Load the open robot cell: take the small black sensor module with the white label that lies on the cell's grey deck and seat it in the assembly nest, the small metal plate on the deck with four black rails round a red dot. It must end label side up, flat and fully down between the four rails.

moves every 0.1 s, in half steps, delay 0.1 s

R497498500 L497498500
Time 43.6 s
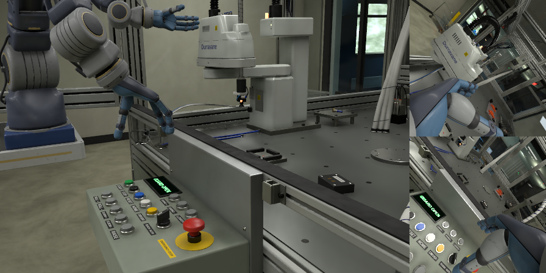C514 R466545431500600500591500542080t513490603i518589604m503590605r489590602e413434456 L488479555591488461459467415080t513510603i518411604m503411605r489410602e374425551

Rm500499500
Ri498500500m500484499r500491501
Ri496500500m500463488r500464495
Ri496500500m501454468r502447472
Rm502466464r502458456
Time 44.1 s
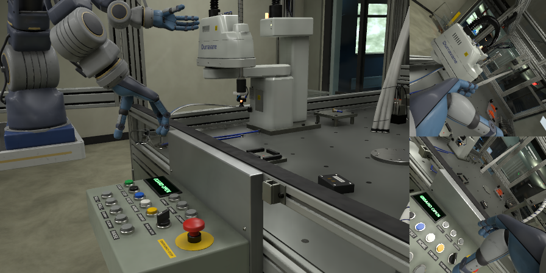C514 R466545431500600500591500542077t513490603i516589604m503570603r489575603e413434456 L488479555591488461459466415080t513510603i518411604m503411605r489410602e374425551

Rm501485474r502482465
Rm501496489r501497483
Rm500499494r500499494
Rt500501500i499498500m500500496r500500495
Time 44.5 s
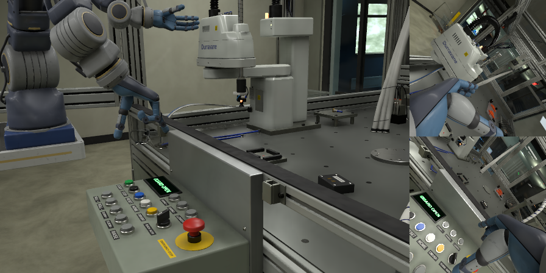C514 R466545431500600500591500542060t513489603i513588604m505537566r492533560e413434456 L488479555591488461459466415080t513510603i518411604m503411605r489410602e374425551

R511498505t500504501i499496501
R529496513497500500500t500505501
R554496523496502498500t500510502i500495501m500500499
R576496529493504497500t500503501i500502500
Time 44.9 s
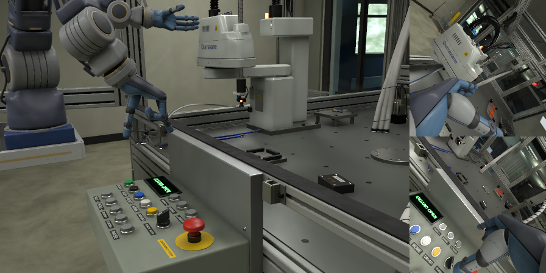C514 R471545433500600499591500542052t513494604i513581606m505537562r491533555e414434457 L488479555591488461459466415080t513510603i518411604m503411605r489410602e374425551

R589494534492504496500t500507501i500498500
R591492537492502496500t500497499i500505498m500500501
R590494536492502496500t500497499
R590494536492504496500
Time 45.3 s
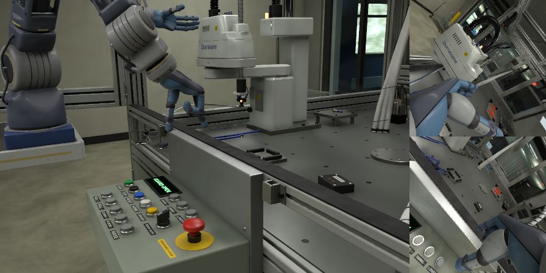C514 R491544441502600493592501540047t513498605i513578607m505537562r492533555e421435460 L488479555591488461459466415080t513510603i518411604m503411605r489410602e374425551

R590492536492504496500
R590492536492502496500
R590494536493502497500
R590494536493504497500
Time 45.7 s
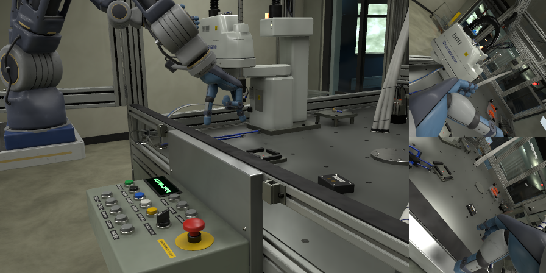C514 R512543449504599487593501537050t513495604i513580607m505537563r492533555e431439464 L488479555591488461459466415080t513510603i518411604m503411605r489410602e374425551

R590492536492504496500
R590492536492502496500
R592494535492502496500
R590496536492504496500
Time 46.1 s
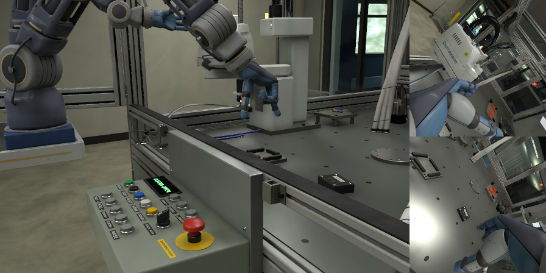C514 R532542457505598482594501535050t513495604i513580607m505537563r492533555e443445472 L488479555591488461459466415080t513510603i518411604m503411605r489410602e374425551

R590500536492504496500
R590506536492502496500
R587518535492502496500
R584530533492504496500
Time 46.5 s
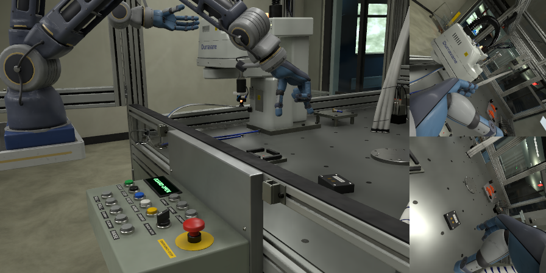C514 R553543464507597476594501533050t513495604i513580607m505537563r492533555e457456484 L488479555591488461459466415080t513510603i518411604m503411605r489410602e374425551

R578544530492504496500
R570556528494502495500
R559568524494502495500
R551578520492504496500
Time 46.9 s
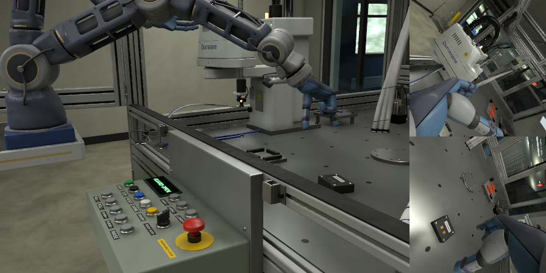C514 R570554471509595471595501531050t513495604i513580607m505537563r492533555e469474492 L488479555591488461459466415080t513510603i518411604m503411605r489410602e374425551

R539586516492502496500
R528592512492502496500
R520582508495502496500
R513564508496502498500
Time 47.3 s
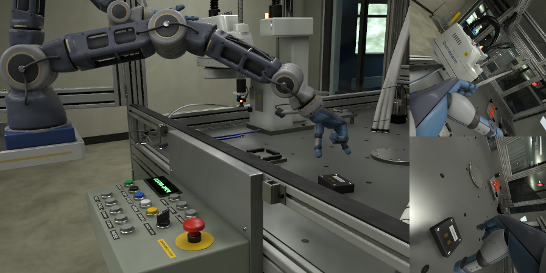C514 R579574474510593465596501529050t513495604i513580607m505537563r492533555e476496496 L488479555591488461459466415080t513510603i518411604m503411605r489410602e374425551

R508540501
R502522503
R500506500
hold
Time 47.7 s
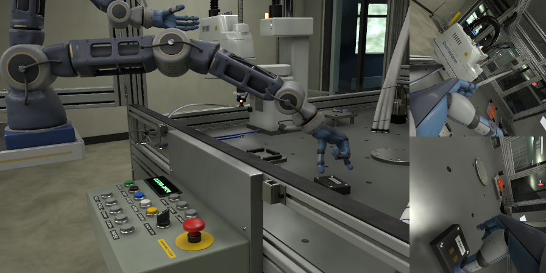C514 R581582475510593464596500528050t513495604i513580607m505537563r492533555e477508496 L488479555591488461459466415080t513510603i518411604m503411605r489410602e374425551

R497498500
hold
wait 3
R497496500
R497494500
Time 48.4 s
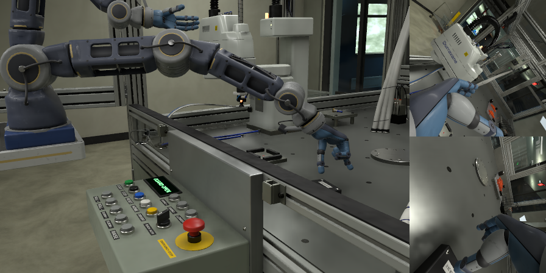C514 R581583475510593464596500528050t513495604i513580607m505537563r492533555e477508496 L488479555591488461459466415080t513510603i518411604m503411605r489410602e374425551

hold
hold
R496498498
R486500491500498500500e497484502
R474500482500496500500
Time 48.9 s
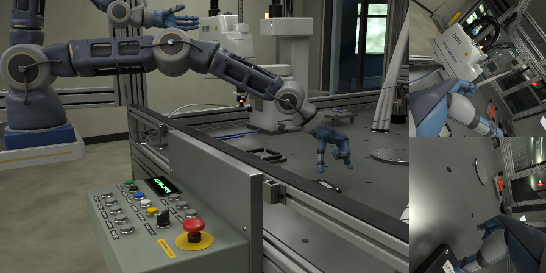C514 R580582475510593464596500528050t513495604i513580607m505537563r492533555e477508496 L488479555591488461459466415080t513510603i518411604m503411605r489410602e374425551

R464502471500494497500
R455504466502492499500
R459502471500492500500
R469500478500494500500
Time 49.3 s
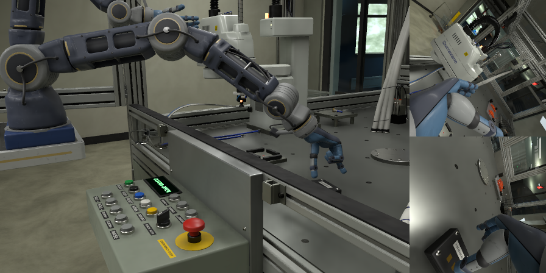C514 R573584469512593465595499532050t513495604i513580607m505537563r492533555e476496489 L488479555591488461459466415080t513510603i518411604m503411605r489410602e374424551

R481500487500496500500
R488498494
hold
L497498500
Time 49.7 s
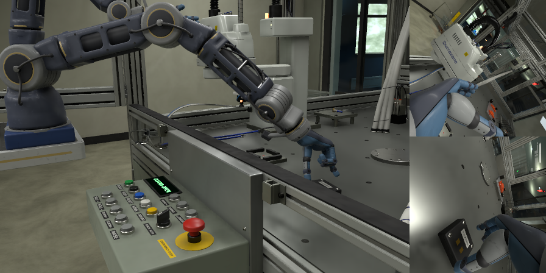C514 R569584466514593465594499535050t513495604i513580607m505537563r492533555e475491482 L488479555591488461459466415080t513510603i518411604m503411605r489410602e374424551

hold
hold
R497508500
R494520499498500501500
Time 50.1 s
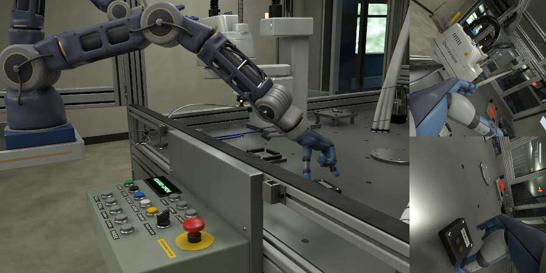C514 R569584466514593465594499535050t513495604i513580607m505537563r492533555e475491482 L488479555591488461459466415080t513510603i518411604m503411605r489410602e374424551

R496524498
R497524500
R497520500
R498510501
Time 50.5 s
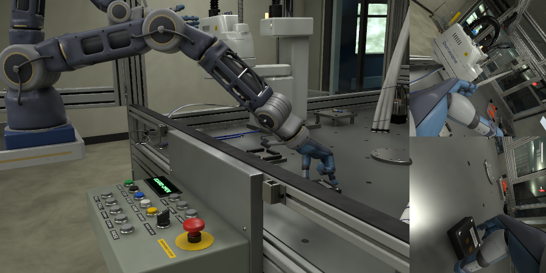C514 R568589466513593464594500535050t513495604i513580607m505537563r492533555e475495481 L488479555591488461459466415080t513510603i518411604m503411605r489410602e374424551

R498504501
hold
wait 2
Rt500513500i500494499
hold
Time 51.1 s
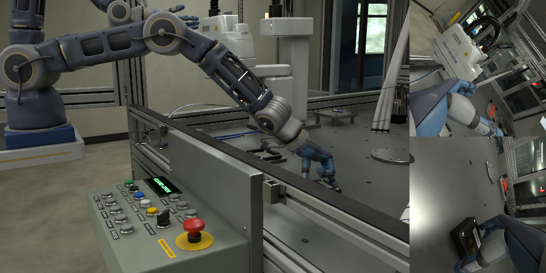C514 R568591466513593464594500535050t513495604i513580607m505537563r492533555e476497481 L488479555591488461459466415080t513510603i518411604m503411605r489410602e374424551

Rt500511500
Rt500506500i500493499
Rt500504500i500496500m500500499
Rt500511499i500489500m500500497r500500498
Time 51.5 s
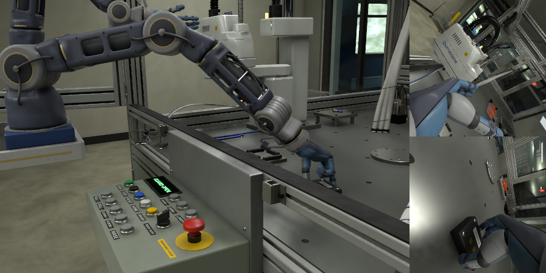C514 R568591466513593464594500535036t513506605i513574605m505537563r492533555e476497481 L488479555591488461459466415080t513510603i518411604m503411605r489410602e374424551

Rt501518499i501484500
Rm500500497r500500497
Rt501520497i502481498m500500497
Rt501519497r500500498
Ri501480498m500500497r500500498
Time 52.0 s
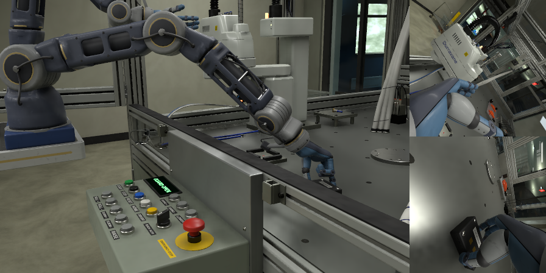C514 R568591466513593464594500535034t513508605i513573606m505537559r492533552e476497481 L488479555591488461459466415080t513510603i518411604m503411605r489410602e374424551

Rr500500498
hold
R497488502m500500498r500501498
R495472506
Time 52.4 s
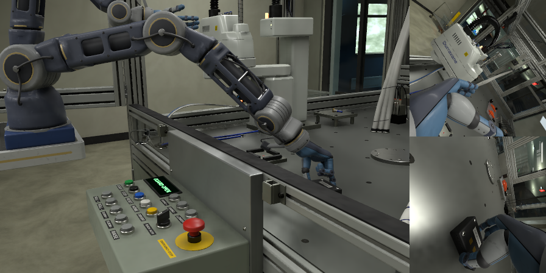C514 R568591466513593464594500535034t513508604i513573606m505537556r492533550e476497481 L488479555591488461459466415080t513510603i518411604m503411605r489410602e374424551

R491450521503498500500
R486430542503496500500m500501498r500501498
R478434565501496502500
R471458583501496502500
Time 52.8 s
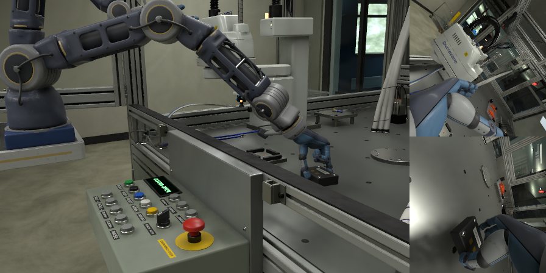C514 R567581471514593466593500537034t513508604i513573606m505537554r491535548e474487484 L488479555591488461459466415080t513510603i518411604m503411605r489410602e374424551

R468478592503494500500
R469490597503494500500
R467496598501494502500
R467496598503494500500
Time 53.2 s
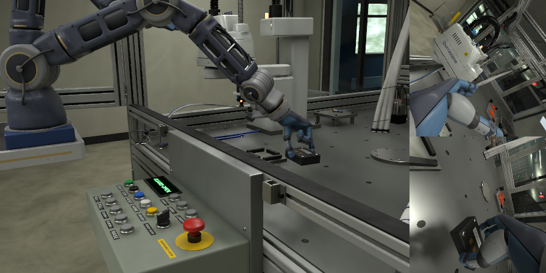C514 R561576491514594468592500540035t513508604i512573606m505538553r491535547e470477494 L488479555591488461459466415080t513510603i518411604m503411605r489410602e374424551

R468496595503494500500
R469496597503494500500
R467498598503494500500
R466498596501494502500
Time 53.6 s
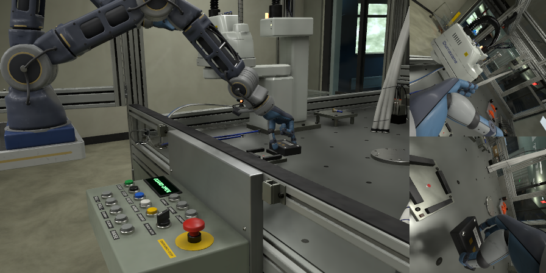C514 R554576513515594470590500545035t513508604i512573606m505538553r491535547e467474506 L488479555591488461459466415080t513510603i518411604m503411605r489410602e374424551

R468498595501494502500
R467502598503494500500
R473512582503496500500e486512549
R480526554
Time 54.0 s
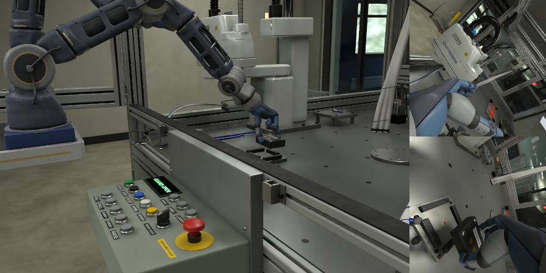C514 R548576532516595472588500548035t513508604i512573606m505538553r491535547e462473520 L488479555591488461459466415080t513510603i518411604m503411605r489410602e374424551

R488526528500498500500
R495518511
R498506501
hold
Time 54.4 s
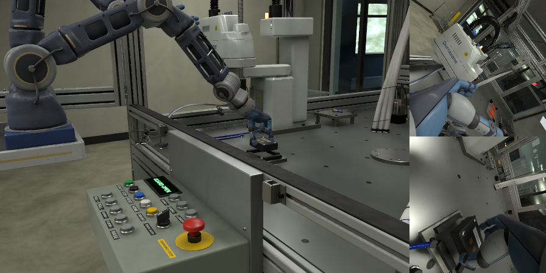C514 R544581543516595473587500550035t513508604i512573606m505538553r491535547e462477524 L488479555591488461459466415080t513510603i518411604m503411605r489410602e374425551

R499498498
hold
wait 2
R497500500
R499504498503498500500
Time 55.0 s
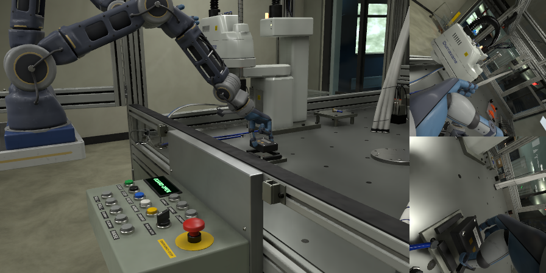C514 R544582543516595473587500550035t513508604i512573606m505538553r491535547e463477524 L488479555591488461459466415080t513510603i518411604m503411605r489410602e374425551

R499508498
R499508498
R497508500
R499508496
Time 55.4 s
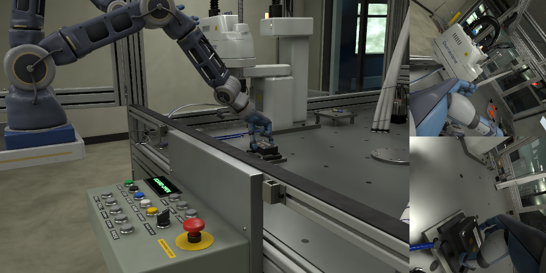C514 R544584542516595474586499551035t513508604i512573606m505538553r491535547e464478521 L488479555591488461459466415080t513510603i518411604m503411605r489410602e374425551

R501508494
R499506496
R497508500494500499500
R495508504490500497500
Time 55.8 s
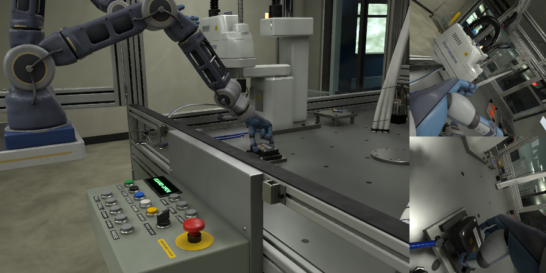C514 R545586541516595474586499550035t513508604i513573606m505538553r491535547e466480520 L488479555591488461459466415080t513510603i518411604m503411605r489410602e374425551

R496508505492500496500
R497506502495500496500
hold
R497502500
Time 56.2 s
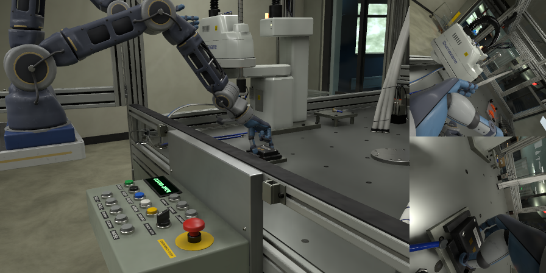C514 R545588542518593469586500551035t513508604i512573605m505538553r491535547e464482525 L488479555591488461459466415080t513510603i518411604m503411605r489410602e374425551

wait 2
Rt500512499i501489500r500501500
R497498500t500502500i500498500r500501500
R497494500t500498500i500502500r500499500
R499486498t500496500i500503500r500499500
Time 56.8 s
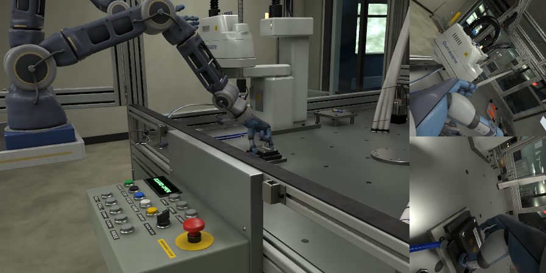C514 R544588542518593469586500551036t512507604i512574605m505538553r491536547e464482526 L488479555591488461459466415080t513510603i518411604m503411605r489410602e374425551

R499466498t500491500i500507500m500500501r500499501
R494448499t500488500i500510500m500499505r500499504
R486430498t501492500i501506500m500498506r500499506
R480418492m500499506r500500506
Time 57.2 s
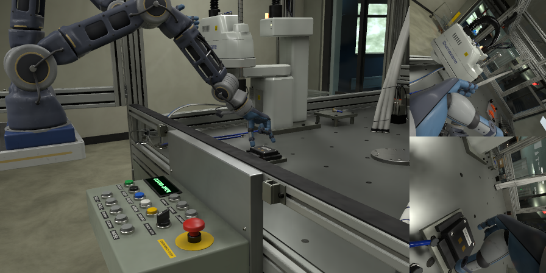C514 R544581542518593469586500551049t512498605i512582605m505537554r492534548e461477527 L488479555591488461459466415080t513510603i518411604m503411605r489410602e374425551

R467416489m500500505r500500504
R461422487
R466438487r500500501
R477458492r500500501
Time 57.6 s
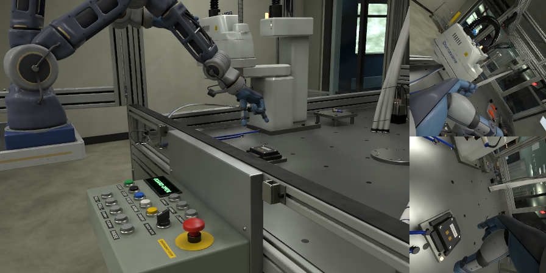C514 R538564540519593469586500551053t513495604i513584605m505536561r492534554e451462528 L488479555591488461459466415080t513510603i518411604m503411605r489410602e374425551

R486480495
hold
hold
R499498498
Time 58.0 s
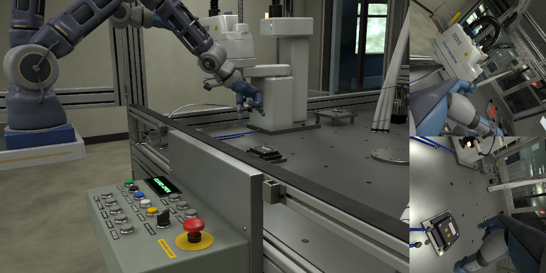C514 R535558539518593469586500551053t513495604i513584605m505536562r492534555e447458528 L488479555591488461459466415080t513510603i518411604m503411605r489410602e374425551

hold
hold
hold
hold
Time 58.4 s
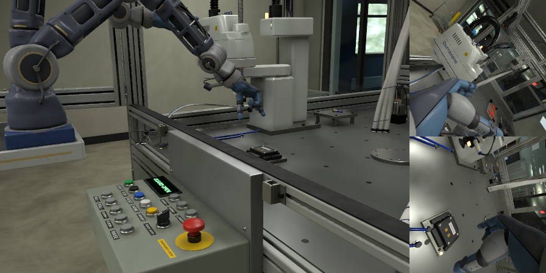C514 R535558539518593469586500551053t513495604i513584605m505536562r492534555e447458528 L488479555591488461459466415080t513510603i518411604m503411605r489410602e374425551

hold
hold
hold
hold
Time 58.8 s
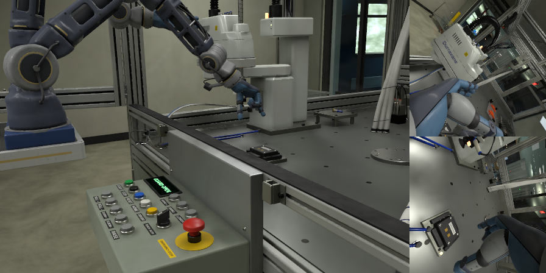C514 R535558539518593469586500551053t513495604i513584605m505536562r492534555e447458528 L488479555591488461459466415080t513510603i518411604m503411605r489410602e374425551

done
